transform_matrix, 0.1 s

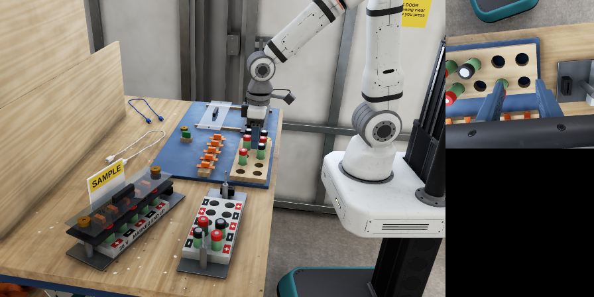R 411 11 134, 0 0 -100, 21 98 0, 42. Camera 550 1066 667, -4 -88 -47, -100 3 2
matrix: -0.978 0.210 0.002 0.411 0.210 0.978 0.004 0.011 -0.001 0.004 -1.000 0.134; gripper: 0.042

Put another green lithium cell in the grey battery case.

matrix: -0.980 0.201 -0.004 0.394 0.201 0.980 -0.003 -0.040 0.003 -0.003 -1.000 0.131
